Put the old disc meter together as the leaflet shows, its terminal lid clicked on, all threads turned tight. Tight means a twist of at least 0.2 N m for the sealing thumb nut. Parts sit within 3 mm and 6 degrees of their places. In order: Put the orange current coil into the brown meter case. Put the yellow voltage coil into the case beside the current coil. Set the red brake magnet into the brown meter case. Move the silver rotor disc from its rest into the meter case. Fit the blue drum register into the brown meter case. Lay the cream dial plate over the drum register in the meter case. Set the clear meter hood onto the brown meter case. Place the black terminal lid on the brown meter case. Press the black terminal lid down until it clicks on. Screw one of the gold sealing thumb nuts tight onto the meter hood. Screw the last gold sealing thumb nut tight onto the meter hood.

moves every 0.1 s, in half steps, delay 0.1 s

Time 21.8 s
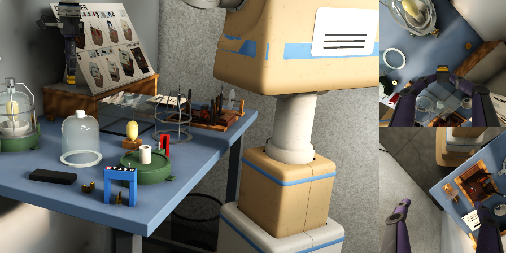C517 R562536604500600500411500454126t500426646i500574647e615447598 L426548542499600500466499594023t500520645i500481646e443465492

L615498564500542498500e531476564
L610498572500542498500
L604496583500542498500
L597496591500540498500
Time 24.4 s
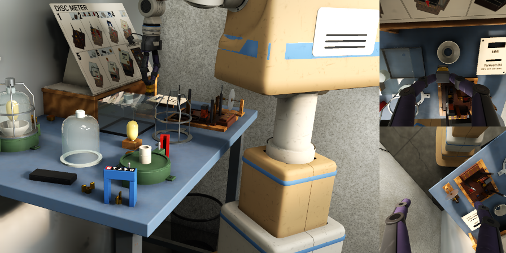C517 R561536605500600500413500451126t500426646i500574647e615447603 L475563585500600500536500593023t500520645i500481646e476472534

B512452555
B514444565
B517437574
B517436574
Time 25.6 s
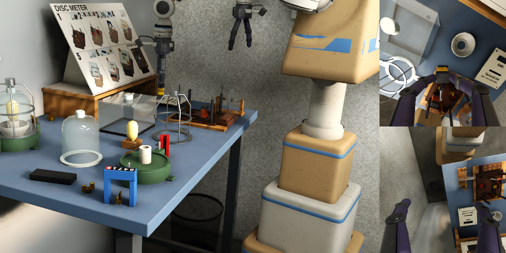C517 R553536636500600500444500417126t500426646i500574647e601447654 L485563579500600499490501599023t500520645i500481646e507472532

hold
hold
Li500518493
hold
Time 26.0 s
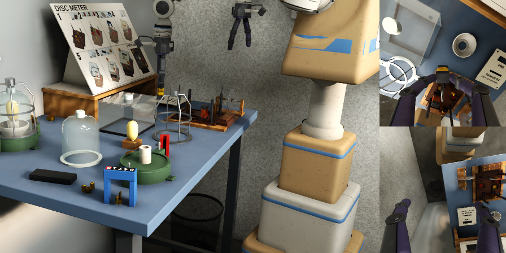C517 R553536635500600500444500417126t500426646i500574647e602447655 L485563578500600500490500599023t500520645i500481646e507472532

hold
hold
L504480498
L504460498
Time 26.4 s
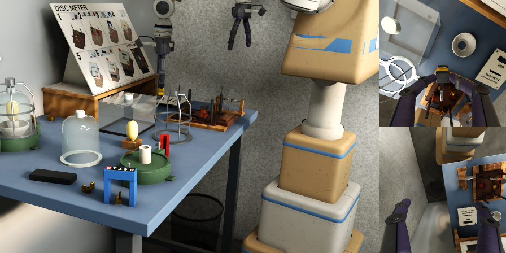C517 R553536635500600500444500417126t500426646i500574647e602447655 L485563578500600499490500599023t500520645i500481646e507472532

L508434498500502500500
L520420497500508500500
L552420495500524500500
L584436494500540500500
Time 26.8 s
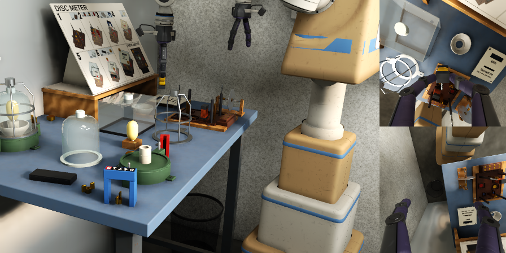C517 R553536635500600500444500417126t500426646i500574647e602447655 L487550578500600500494500600023t500520645i500481646e508461529

L606474491498550500500
L608512492498552498500
L588556493500544498500
L560588495500530498500
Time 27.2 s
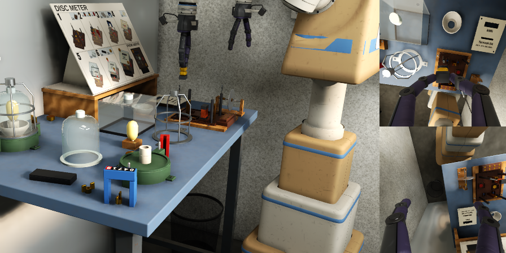C517 R553536635500600500444500417126t500426646i500574647e601447655 L505546577499600500524501597023t500520645i500481646e509457526

L532596496500516498500
L514588499
L504564498
L502544498
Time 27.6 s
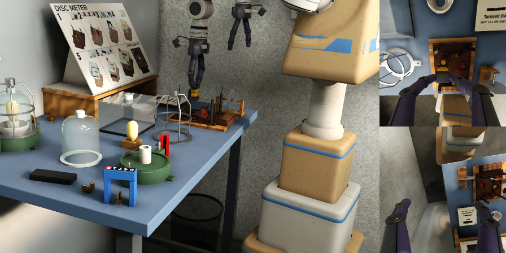C517 R553536635500600500444500417126t500426646i500574647e601447655 L513567577500600499538501593023t500520645i500481646e507470531

L502518498
hold
L502496498
hold
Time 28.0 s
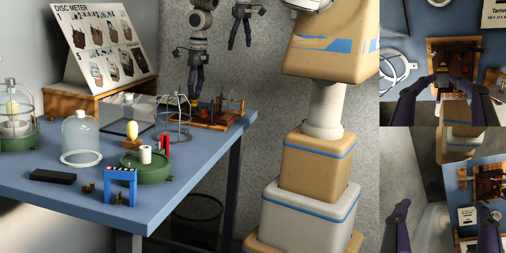C517 R553536635500600500444500417126t500426646i500574647e601447655 L513571577500600500537500593023t500520645i500481646e506472531

L502498498
L502506500
L500514500502500502500
L500520500
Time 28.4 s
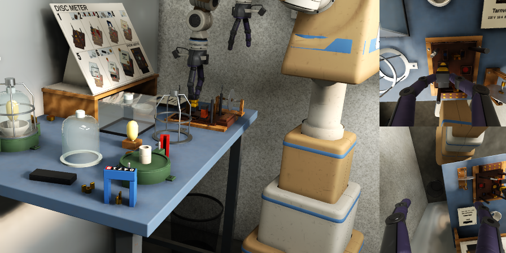C517 R553536635500600500444500417126t500426646i500574647e601447655 L513572577500600500537500593023t500520645i500481646e506473531

L500518500
L502512500
L504506498
L506504498
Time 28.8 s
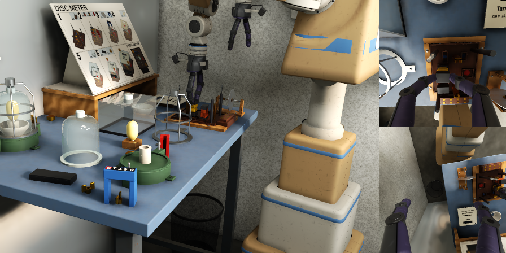C517 R553536635500600500444500417126t500426646i500574647e601447655 L512576577499600500537500593023t500520645i500481646e506476532

L504504498
L502506498
L502508498
hold
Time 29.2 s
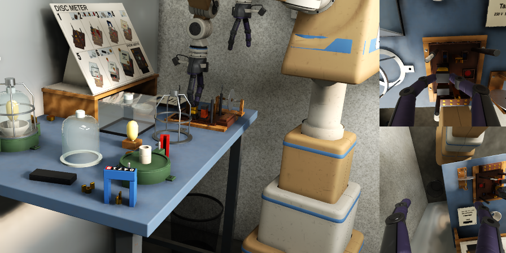C517 R553536635500600500444500417126t500426646i500574647e601447655 L513578577499600500537500593023t500520645i500481646e506477532

hold
hold
L502498498t500494498i500510497
Lt500500499i500501500
Lt500502500i500498500
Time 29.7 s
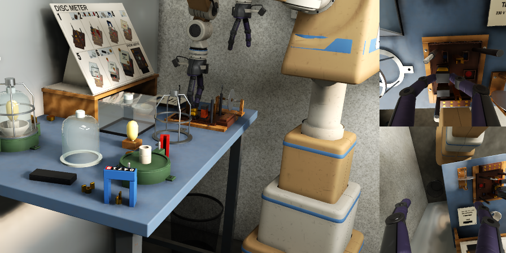C517 R553536635500600500444500417126t500426646i500574647e601447655 L513579577499600501537500593023t500521645i500481646e506478532

Lt500504500i500496500
Li500496500
hold
Lt500502500i500497500
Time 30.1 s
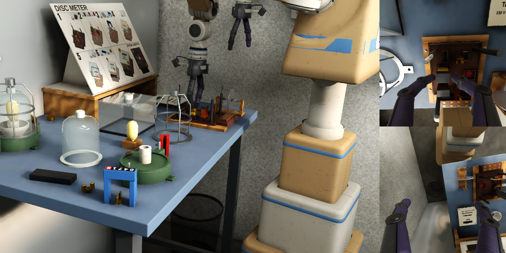C517 R553536635500600500444500417126t500426646i500574647e601447655 L513579577499600500537500593031t500525645i500477646e506478532

Li500497500
hold
Lt500501501
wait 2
L502478500
L502454498
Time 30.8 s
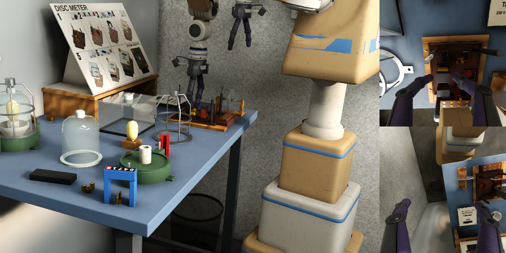C517 R553536635500600500444500417126t500426646i500574647e601447655 L513578577499600500537500593037t500527646i500474646e506478532

L500424494e503444486
L497402484500498500500t500501500i500499501
L492390462498494500500
L487394435498490500500i500499500
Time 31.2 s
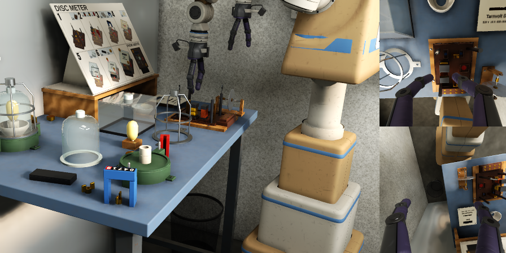C517 R553536635500600500444500417126t500426646i500574647e601447655 L512560574499600501536500593038t500528646i500473647e506464526

L477420403498488498500
L470454381500484498500
L467482370498482498500
L467498364498482498500
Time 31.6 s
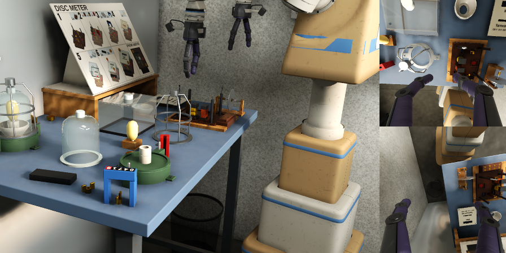C517 R553536635500600500444500417126t500426646i500574647e601447655 L507549555499600501527499596039t500528646i500473646e503457509

L469504367498482500500e502510376
L469506367498482500500
L469506369498482500500
L467508372498482500500
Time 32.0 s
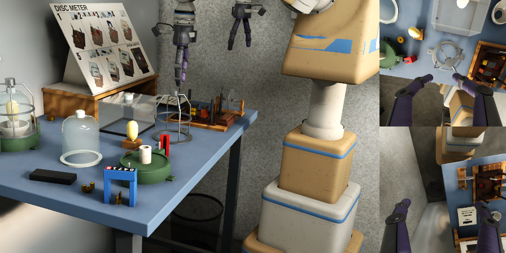C517 R553536635500600500444500417126t500426646i500574647e601447655 L499550525499600501513499599039t500528646i500472646e504461474

L470520375498482500500
L472538385498484500500
L479566413496488500500
L487584447496492500500
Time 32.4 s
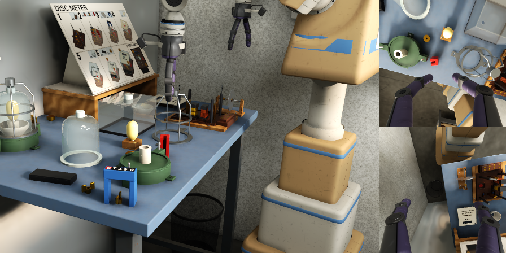C517 R553536635500600500444500417126t500426646i500574647e601447655 L494556504500600502503498600039t500528646i500472646e510470458

L495576476
L500550492
L504524500
L504506500
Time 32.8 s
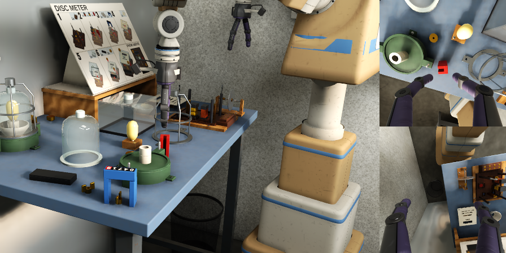C517 R553536635500600500444500417126t500426646i500574647e602447655 L492570499500600500501500600039t500528646i500472646e510478455

hold
hold
hold
hold
L502496504
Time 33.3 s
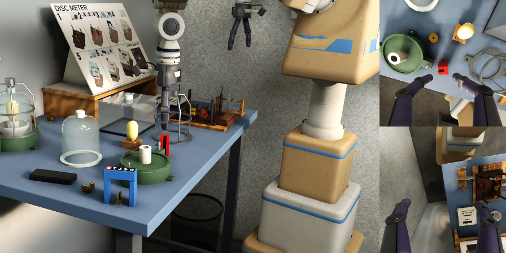C517 R553536635500600500444500417126t500426646i500574647e601447655 L492570499500600500501500600039t500528646i500472646e510478455

hold
hold
hold
L504510500500498500500
L506526500500496500500e494522504
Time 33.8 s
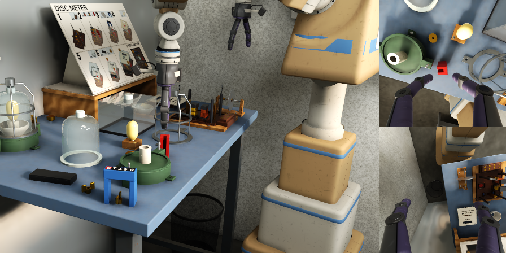C517 R553536635500600500444500417126t500426646i500574647e601447655 L492570500500600500501500600039t500528646i500472646e510478455

L506538500500494500500e492530506
L504538500e494528502
L504534500
L504528500
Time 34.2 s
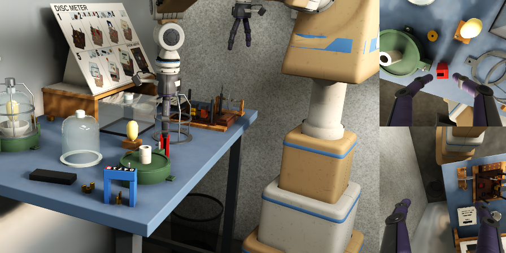C517 R553536635500600500444500417126t500426646i500574647e601447655 L493577500500600500498500600039t500528646i500472646e509482456

L504514502
hold
hold
L502496500t500493500i500506500
Lt500498500i500502500
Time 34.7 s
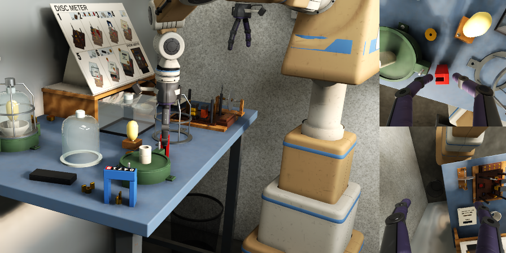C517 R553536635500600500444500417126t500426646i500574647e602447655 L493582500500600500498500600039t500528646i500472646e509484457

Lt500494498i500508498
Lt500494500i500505500
Lt500495500
Lt500497501i500503501
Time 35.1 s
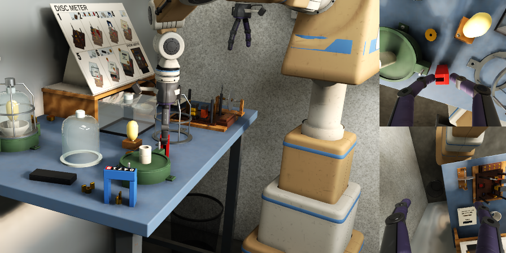C517 R553536635500600500444500417126t500426646i500574647e602447655 L493581500500600500498500600025t500520646i500479646e509484457

Lt500498499i500505499
Lt500493497i500512496
Lt500488495i500519492
hold
Lt500487495i500518493
hold
